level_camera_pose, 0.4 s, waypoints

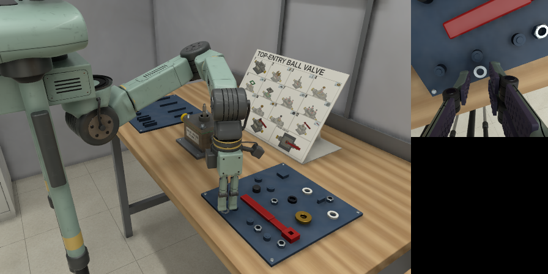R 48 494 634, 0 100 0, 17 0 -99, 25. Base. Camera 534, 0 46 89, 100 0 0
R512624408500600500517500401025 B500500500

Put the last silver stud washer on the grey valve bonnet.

R512629408
